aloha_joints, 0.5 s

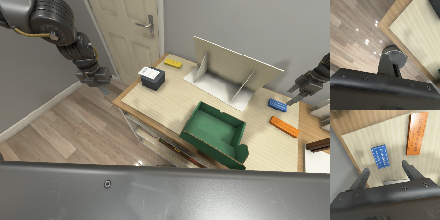R joints 110 54 -136 58 -71 26 36, 524 -631 112, -1 1 -100, -85 53 1, 91. L joints 122 39 -124 119 -67 16 -14, 466 289 174, 0 0 -100, 0 -100 0, 0. Torso joints 748. Base. Head 2 57. Camera 119 2 580, 54 2 -84, 4 -100 0
[2.136, 0.679, -2.166, 2.079, -1.173, 0.273, -0.242, 0.00, 1.927, 0.942, -2.373, 1.016, -1.247, 0.449, 0.621, 0.83, 0.748, 0.000, 0.000, 0.000, 0.036, 1.003]

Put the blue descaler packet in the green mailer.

[2.135, 0.676, -2.166, 2.072, -1.174, 0.278, -0.246, 0.00, 1.872, 0.914, -2.370, 0.930, -1.220, 0.475, 0.586, 0.83, 0.747, 0.000, 0.000, 0.000, 0.036, 1.003]
